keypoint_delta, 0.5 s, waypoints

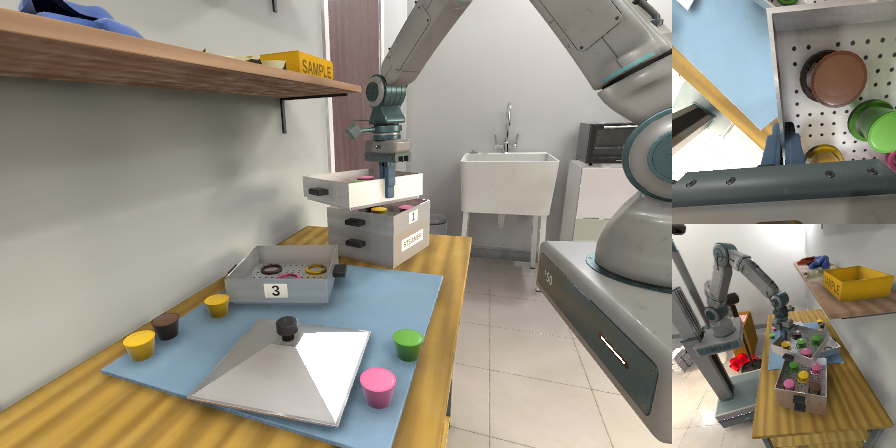R 114 165 853, 1 100 -2, -53 2 85, 3. Camera 382, -1 27 96, 100 4 0

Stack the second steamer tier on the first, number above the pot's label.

R569513609497501514495499500
